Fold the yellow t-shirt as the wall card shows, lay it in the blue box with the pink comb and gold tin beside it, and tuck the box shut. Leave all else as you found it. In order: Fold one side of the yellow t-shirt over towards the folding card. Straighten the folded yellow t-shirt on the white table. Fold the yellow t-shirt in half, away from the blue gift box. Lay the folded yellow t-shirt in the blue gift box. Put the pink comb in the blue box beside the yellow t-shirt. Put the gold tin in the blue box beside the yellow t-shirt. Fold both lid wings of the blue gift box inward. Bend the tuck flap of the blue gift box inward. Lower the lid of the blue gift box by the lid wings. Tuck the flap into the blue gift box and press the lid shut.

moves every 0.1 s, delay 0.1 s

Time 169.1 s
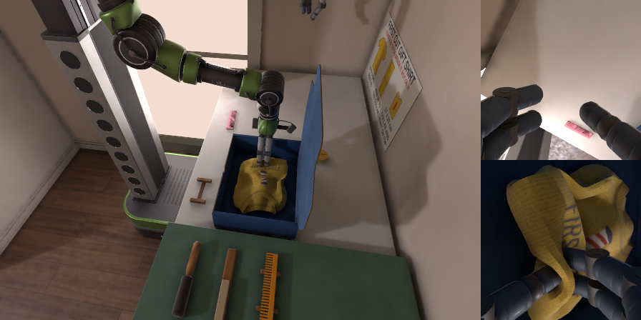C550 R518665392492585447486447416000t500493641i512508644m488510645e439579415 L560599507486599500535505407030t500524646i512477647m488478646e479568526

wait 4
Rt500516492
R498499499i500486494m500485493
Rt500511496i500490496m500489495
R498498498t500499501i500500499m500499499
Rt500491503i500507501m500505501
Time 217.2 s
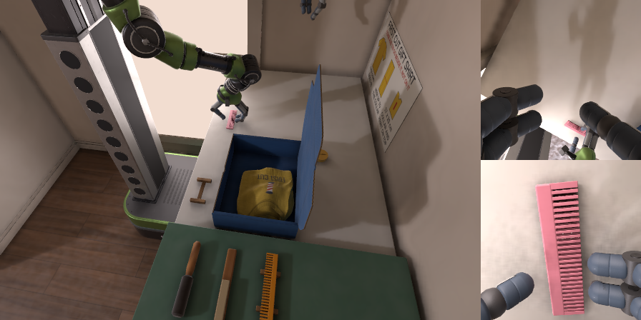C550 R489680457500600500599500488038t500472630i512527631m488527630e437579428 L560599507486599500535505407030t500524646i512477647m488478646e479568526

R499505500
hold
hold
hold
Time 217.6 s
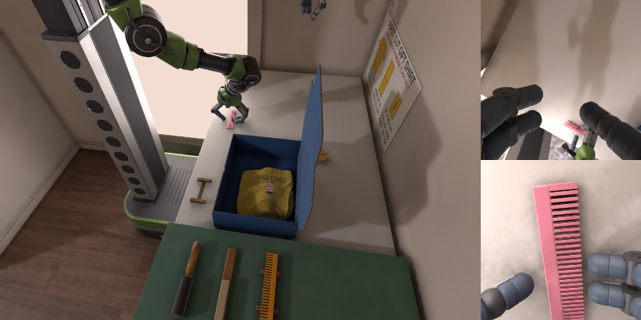C550 R489681458500600500599500488038t500472630i512527631m488527630e438579429 L560599507486599500535505407030t500524646i512477647m488478646e479568526

hold
R499501500
hold
R499501500
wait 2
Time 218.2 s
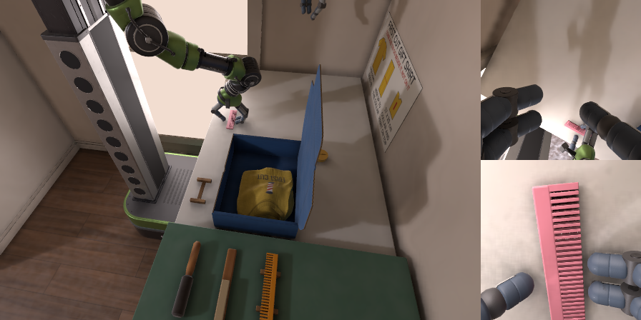C550 R489682458500600500599500488038t500472629i512527631m488527630e439578429 L560599507486599500535505407030t500524646i512477647m488478646e479568526

R499501499
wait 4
R500500499t500504500i500496500m500496500
Rt500505500i500495500m500495500
Ri500495500m500495500
Rt500504500i500495500m500495500
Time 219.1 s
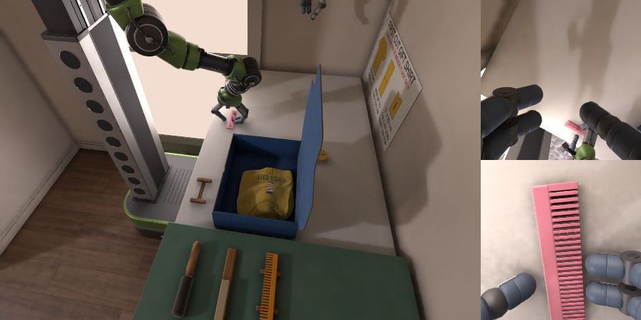C550 R489682458500600500599500488032t500475629i512524631m488524630e439578429 L560599507486599500535505407030t500524646i512477647m488478646e479568526

Rt500504500i500495500m500495500
Rt500504501i500495500m500495500
Rt500499501i500495500m500495500
Rt500501499i500499499m500499499
